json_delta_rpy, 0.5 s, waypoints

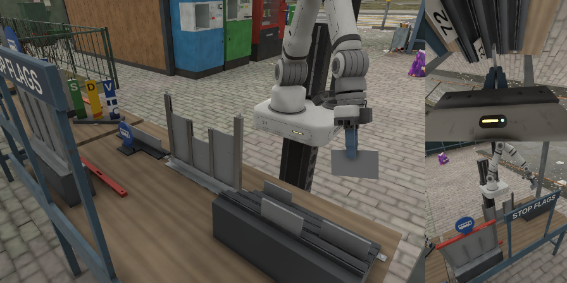R 432 378 1045, 30 31 -90, -95 6 -29, 5. Base. Camera 1111 521 1415, -64 -60 -48, -67 74 -3

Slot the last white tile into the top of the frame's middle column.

{"arm": {"position": {"x": 37.5, "y": -130.9, "z": 61.0}, "rotation": {"roll": -5.3, "pitch": -2.7, "yaw": -1.0}, "grip": 0.00}, "base": {"forward": 0.1, "left": 0.0, "turn_left": 0.0}}
